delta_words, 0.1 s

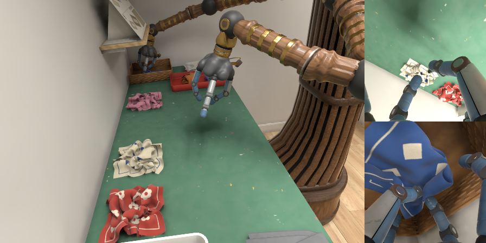R -340 586 1733, -36 93 -4, -93 -36 -8, 0, tips 0 -12 179, 93 0 179, 1 8 174, -93 0 179. L 48 426 840, -34 94 6, 93 34 -17, 26, tips 0 23 179, 146 0 157, 0 -23 179, -146 0 157. Base. Camera 644, -5 52 85, 99 10 0

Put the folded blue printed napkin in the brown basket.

R left 15 down 13 tipaway 1 tipleft 1t500509495i500500500m500486490r500500500 L right 0 close 1t500500501m500499500 B500500500
